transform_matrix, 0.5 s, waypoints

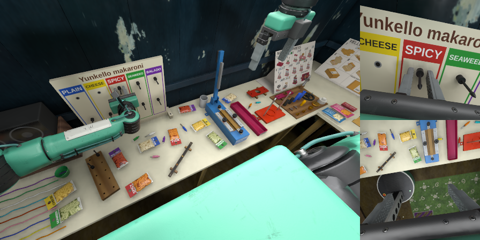R 396 -443 519, 0 0 -100, 1 -100 0, 110. L 737 -8 303, 100 0 0, 0 -100 0, 26. Base. Camera 137 -23 745, 57 -28 -78, -43 -90 1
right matrix: 1.000 0.008 -0.004 0.396 0.008 -1.000 -0.002 -0.443 -0.004 0.002 -1.000 0.519; gripper: 0.110
left matrix: 0.005 -0.002 1.000 0.737 0.003 -1.000 -0.002 -0.008 1.000 0.003 -0.005 0.303; gripper: 0.026
base: 0.000 0.000 0.000

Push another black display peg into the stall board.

right matrix: 1.000 0.007 -0.003 0.395 0.007 -1.000 -0.003 -0.442 -0.003 0.003 -1.000 0.520
left matrix: 0.001 -0.002 1.000 0.714 0.001 -1.000 -0.002 -0.009 1.000 0.001 -0.001 0.303
